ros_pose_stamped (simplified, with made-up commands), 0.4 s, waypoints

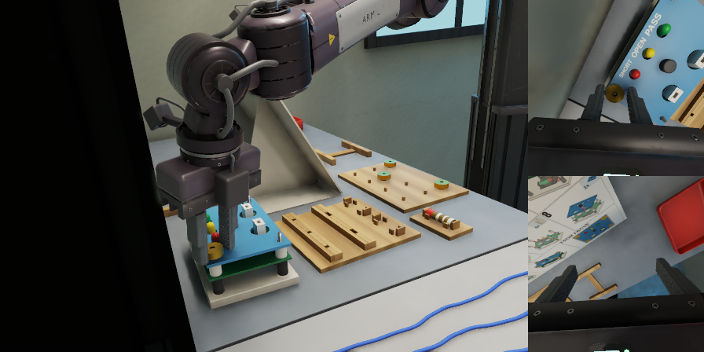R 429 -112 212, 0 0 -100, 0 -100 0, 110. L 460 536 80, 13 -11 -99, -62 -78 0, 31. Base. Camera 334 938 322, 13 -93 -36, -99 -10 -9
right_pose: {position: {x: 0.4290, y: -0.1118, z: 0.2119}, orientation: {x: 1.000, y: 0.000, z: -0.001, w: 0.001}}
right_gripper: {position: 0.1100}
left_pose: {position: {x: 0.4597, y: 0.5357, z: 0.0804}, orientation: {x: 0.940, y: -0.329, z: 0.080, w: 0.028}}
left_gripper: {position: 0.0311}
base: {forward: 0.0000, left: 0.0000, turn_left: 0.000}

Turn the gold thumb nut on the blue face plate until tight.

right_pose: {position: {x: 0.4287, y: -0.1116, z: 0.2121}, orientation: {x: 1.000, y: 0.000, z: -0.001, w: 0.001}}
left_pose: {position: {x: 0.4590, y: 0.5372, z: 0.0798}, orientation: {x: 0.990, y: -0.116, z: 0.084, w: 0.011}}
base: {forward: -0.0003, left: -0.0002, turn_left: 0.001}
